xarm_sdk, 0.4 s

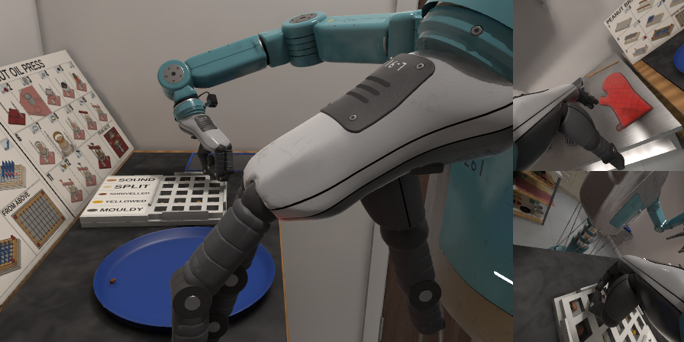R 412 -439 42, -3 5 -100, -45 89 6, 0, tips 18 38 105, 19 53 108, 7 44 67. L 446 244 237, 0 0 -100, -100 0 0, 96, tips 15 12 123, 21 -106 124, 4 -106 125. Base. Camera 517 422 391, -20 -91 -35, -98 21 0
right.set_servo_cartesian([412.3, -439.3, 42.3, 176.7, 0.0, -153.4])
right.set_gripper_position(0)
right.move_thumb(17.6, 37.6, 105.5)
right.move_index(18.9, 53.2, 107.8)
right.move_middle(6.6, 43.7, 67.5)
left.set_servo_cartesian([446.2, 243.8, 236.5, -180.0, 0.0, -90.0])
left.set_gripper_position(850)
left.move_thumb(15.2, 12.0, 123.1)
left.move_index(21.2, -105.7, 124.2)
left.move_middle(4.1, -106.2, 125.3)
base.move(0.0, 0.0, 0.0)

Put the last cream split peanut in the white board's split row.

right.set_servo_cartesian([418.4, -439.7, 40.2, 177.0, -0.1, -153.4])
right.move_thumb(17.7, 38.9, 104.5)
right.move_index(19.2, 50.8, 106.3)
right.move_middle(6.5, 43.6, 66.8)
left.set_servo_cartesian([446.0, 243.7, 236.8, -180.0, -0.1, -90.0])
base.move(-0.2, -0.2, 0.0)
